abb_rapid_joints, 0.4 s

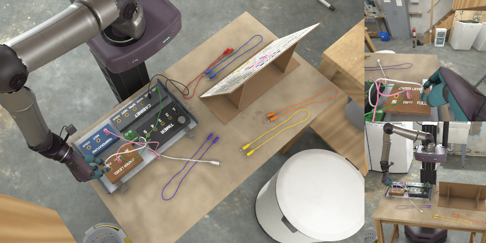R joints 75 72 -6 96 -106 -58 62, 276 -305 76, 15 55 -82, 97 -25 1, 1, tips 13 35 125, 16 57 126, 7 45 64, -10 42 57, -22 41 52. Torso joints 866. Base. Camera 696 -234 1149, -33 21 -92, 63 77 -5
MoveAbsJ [74.5,72.1,-6.3,95.8,-106.2,-58.0,61.9], vmax, fine, tool0;
g_MoveTo 0.6;
Set_thumb [13.4,35.4,125.0];
Set_index [15.8,56.8,126.5];
Set_middle [6.7,45.2,63.7];
Set_ring [-10.2,42.2,57.0];
Set_little [-21.8,41.1,51.5];
Set_torso [865.9];
Set_base [0.0,0.0,0.0];

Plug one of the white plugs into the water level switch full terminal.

MoveAbsJ [74.9,73.3,-5.8,95.7,-104.9,-57.1,59.5], vmax, fine, tool0;
g_MoveTo 0.0;
Set_thumb [15.5,46.6,121.8];
Set_index [17.6,45.7,122.8];
Set_ring [-10.7,42.5,56.4];
Set_little [-21.3,41.1,51.5];
Set_base [0.1,0.0,0.0];
